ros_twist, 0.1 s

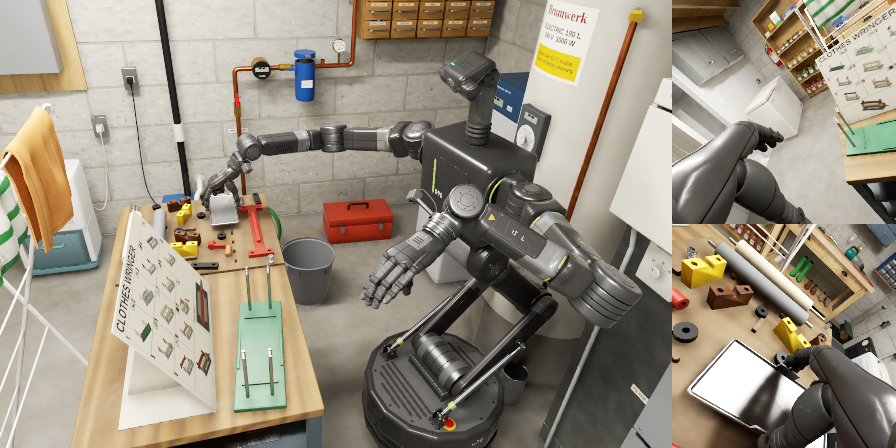R 610 -512 44, 0 0 -100, 98 -20 0, 85, tips 15 -3 124, 24 96 125, 6 97 125, -10 40 60, -21 40 55. L 496 329 273, 34 7 -94, -92 -18 -34, 96, tips 15 12 123, 21 -106 124, 4 -106 125, -13 -107 122, -28 -104 102. Base. Camera 920 915 881, -39 -75 -54, -89 45 3

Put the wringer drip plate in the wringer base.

right_twist: {linear: {x: -0.049, y: 0.131, z: 0.081}, angular: {x: 0.01, y: 0.03, z: -0.09}}
right_gripper: {position: 0.070}
right_thumb: {thumb_x: 0.000, thumb_y: 0.000, thumb_z: 0.000}
right_index: {index_x: 0.000, index_y: 0.000, index_z: 0.000}
right_middle: {middle_x: 0.000, middle_y: 0.000, middle_z: 0.000}
right_ring: {ring_x: 0.000, ring_y: 0.000, ring_z: 0.000}
right_little: {little_x: 0.000, little_y: 0.000, little_z: 0.000}
left_twist: {linear: {x: 0.000, y: 0.000, z: 0.000}, angular: {x: 0.00, y: 0.00, z: 0.00}}
left_gripper: {position: 0.096}
left_thumb: {thumb_x: 0.000, thumb_y: 0.000, thumb_z: 0.000}
left_index: {index_x: 0.000, index_y: 0.000, index_z: 0.000}
left_middle: {middle_x: 0.000, middle_y: 0.000, middle_z: 0.000}
left_ring: {ring_x: 0.000, ring_y: 0.000, ring_z: 0.000}
left_little: {little_x: 0.000, little_y: 0.000, little_z: 0.000}
cmd_vel: {linear: {x: 0.000, y: 0.000}, angular: {z: 0.00}}
